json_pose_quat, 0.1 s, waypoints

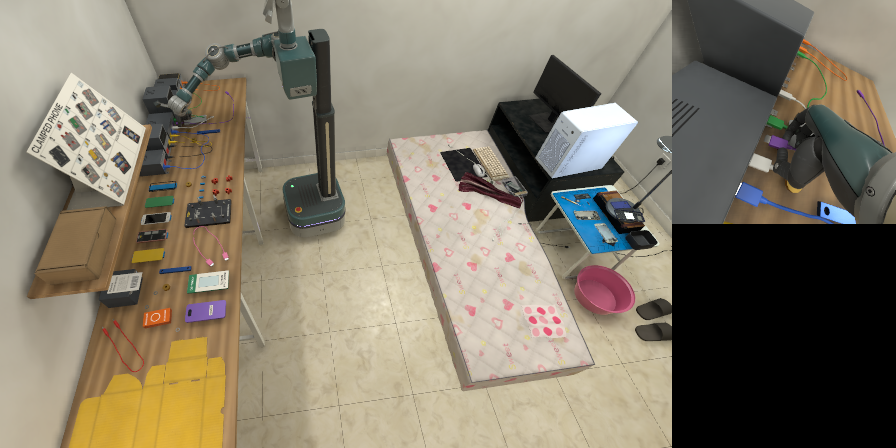R 680 -186 26, 26 -1 -97, -19 -98 -4, 4, tips 18 33 106, 18 58 109, 7 45 62, -11 43 55, -22 42 51. Base. Camera 262 1647 1305, -15 -58 -80, -97 26 -1
{"arm": {"position": [0.680, -0.186, 0.026], "rotation": [0.008, -0.987, 0.096, -0.130], "gripper": 0.004, "thumb": [0.018, 0.033, 0.106], "index": [0.018, 0.058, 0.109], "middle": [0.007, 0.045, 0.062], "ring": [-0.011, 0.043, 0.055], "little": [-0.022, 0.042, 0.051]}, "base": [0.000, 0.000, 0.000]}

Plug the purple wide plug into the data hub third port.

{"arm": {"position": [0.684, -0.186, 0.026], "rotation": [0.004, -0.987, 0.093, -0.134], "gripper": 0.000, "thumb": [0.019, 0.043, 0.102], "index": [0.021, 0.047, 0.102], "middle": [0.007, 0.044, 0.062], "ring": [-0.010, 0.044, 0.055]}, "base": [0.000, -0.001, 0.000]}
